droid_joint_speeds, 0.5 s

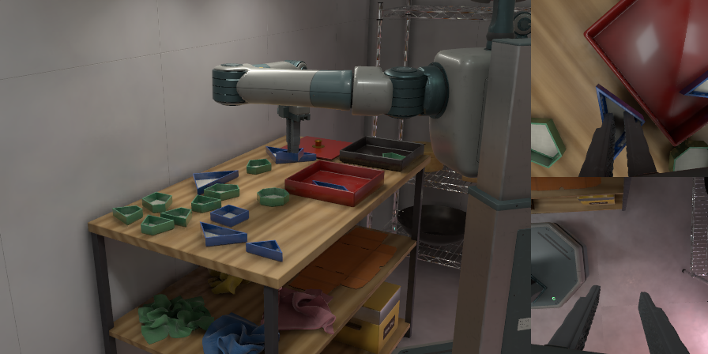R joints 126 65 -110 133 -70 89 32, 421 -319 228, 0 0 -100, 55 -84 0, 52. L joints 94 69 -96 118 -90 88 -27, 503 395 97, 0 1 -100, -97 -25 0, 13. Torso joints 628. Base. Camera -1235 878 637, 92 -21 -33, -22 -97 -1

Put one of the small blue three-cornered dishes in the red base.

[0.01, 0.00, 0.00, 0.00, 0.01, 0.01, 0.00, 0.59, -0.01, -0.18, -0.03, 0.07, -0.03, -0.04, 0.96, 0.84, -0.003, 0.000, 0.000, 0.000]
